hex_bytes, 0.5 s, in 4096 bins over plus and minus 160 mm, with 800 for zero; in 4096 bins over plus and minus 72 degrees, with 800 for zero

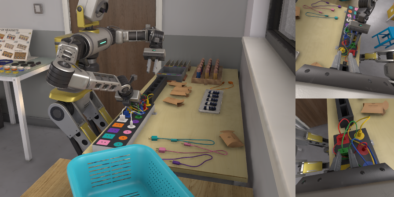R -74 516 1328, 17 72 67, 97 0 -25, 22. L 18 371 1439, -18 74 -65, -96 0 26, 22. Base. Camera 1320, 0 34 94, 100 0 0

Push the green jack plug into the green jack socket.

7EB8008107FB7FF808AB2800800800800800800CD5800800800
